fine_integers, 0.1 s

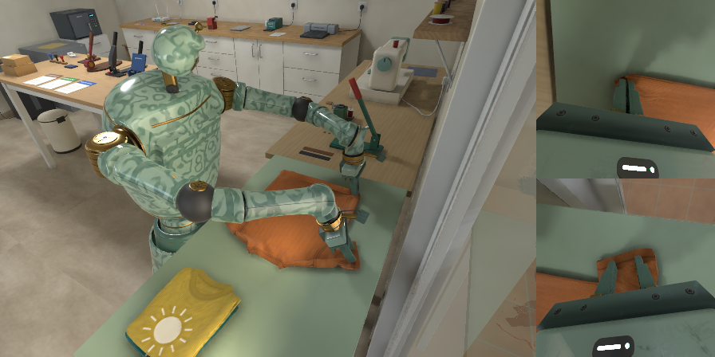R 725 -29 817, 43 18 -88, 38 -93 -1, 32. L 655 233 822, 18 -1 -98, 1 -100 1, 2. Base. Camera 836 -614 1492, -43 68 -59, 86 51 -4
72512,-2936,81727,-29012,-5648,-7208,3242,65527,23326,82214,31217,121,2761,242,0,0,0

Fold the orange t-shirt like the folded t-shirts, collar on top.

72561,-2944,81454,-29003,-5631,-7166,2327,65574,23350,82187,31227,120,2753,0,3,0,1
